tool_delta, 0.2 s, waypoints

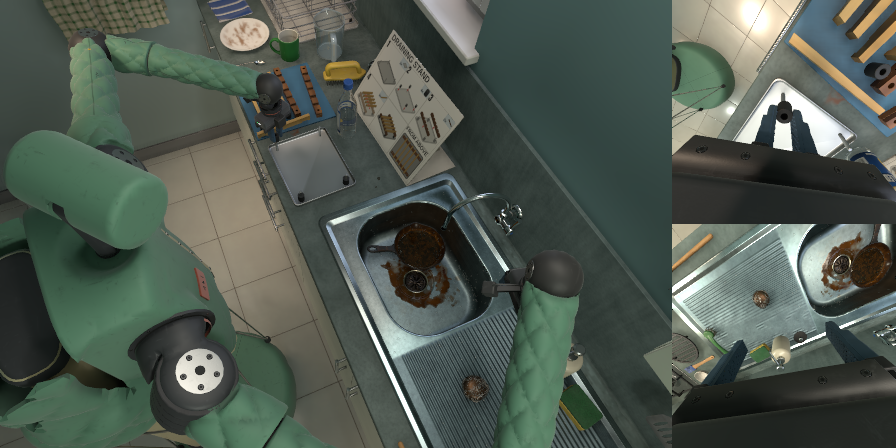R 367 919 300, 0 100 0, -16 0 99, 110. L -195 1188 1002, 0 100 0, 67 0 74, 20. Base. Camera 2140, 0 87 49, 100 0 0

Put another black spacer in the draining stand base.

R500500500 L501497509500500500480 B500500500
